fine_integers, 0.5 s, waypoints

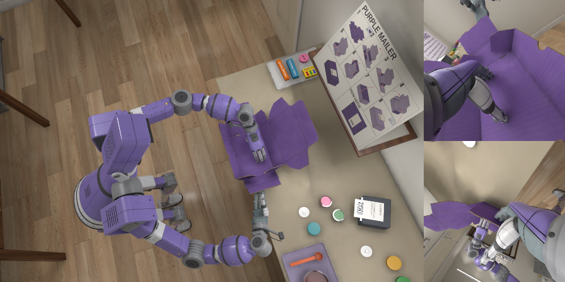R 588 -229 149, 27 93 27, 7 26 -96, 96, tips 15 -12 123, 21 105 124, 3 107 125, -12 107 121. L 630 8 15, 1 -3 -100, -7 100 -3, 96, tips 15 10 123, 21 -106 124, 4 -106 125, -13 -107 122. Base. Camera 520 -507 1599, -4 37 -93, 95 -28 -15
58817,-22872,14893,-12895,1816,-2383,9600,1511,-1220,12301,2080,10532,12375,338,10713,12474,-1233,10710,12141,62996,771,1545,-1036,31317,-411,9600,1540,982,12279,2142,-10617,12402,420,-10599,12537,-1251,-10689,12155,0,0,0

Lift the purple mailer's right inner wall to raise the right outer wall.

61977,-15880,16516,-13695,1199,-1502,9600,1492,-1200,12307,2076,10525,12378,391,10661,12558,-1227,10666,12212,62836,1028,580,-1034,31415,-164,9600,1640,782,12279,2148,-10644,12433,409,-10135,12635,-1252,-10689,12155,-1,1,-1
